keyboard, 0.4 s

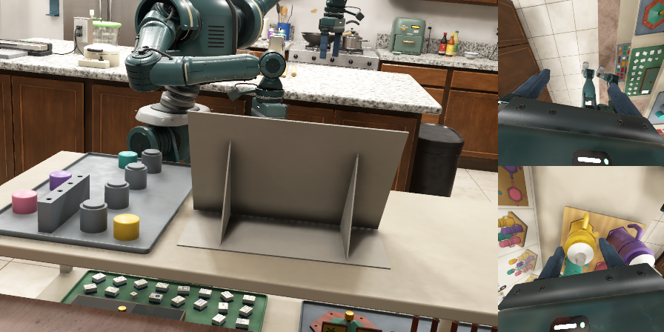R 67 368 1343, 0 100 0, -30 0 95, 65. L 288 184 1960, 0 100 0, -47 0 -88, 110. Base. Camera 494, 2 29 96, 100 -8 0

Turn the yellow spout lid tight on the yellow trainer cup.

R> f3 s1 q27
